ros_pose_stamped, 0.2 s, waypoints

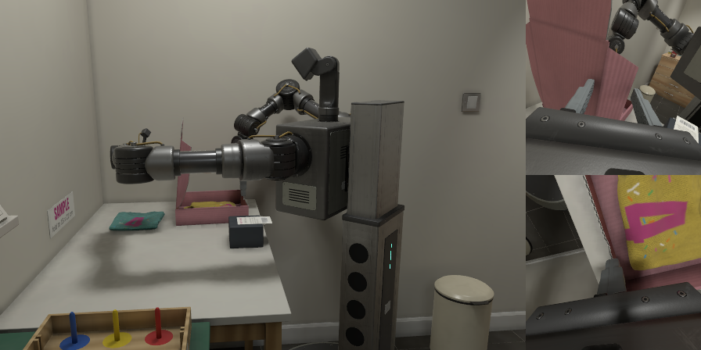R 512 -137 76, 0 0 -100, 74 67 0, 0. L 561 165 266, -17 -98 -10, -98 17 -7, 63. Base. Camera -615 1251 534, 58 -79 -21, -80 -59 0
right_pose: {position: {x: 0.5120, y: -0.1374, z: 0.0763}, orientation: {x: 0.407, y: 0.913, z: 0.000, w: 0.001}}
right_gripper: {position: 0.0000}
left_pose: {position: {x: 0.5607, y: 0.1653, z: 0.2664}, orientation: {x: 0.459, y: -0.584, z: 0.450, w: 0.496}}
left_gripper: {position: 0.0629}
base: {forward: 0.0000, left: 0.0000, turn_left: 0.000}

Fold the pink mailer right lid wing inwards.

right_pose: {position: {x: 0.5124, y: -0.1375, z: 0.0742}, orientation: {x: 0.407, y: 0.913, z: 0.000, w: 0.001}}
right_gripper: {position: 0.0004}
left_pose: {position: {x: 0.5528, y: 0.1550, z: 0.2649}, orientation: {x: 0.460, y: -0.605, z: 0.447, w: 0.473}}
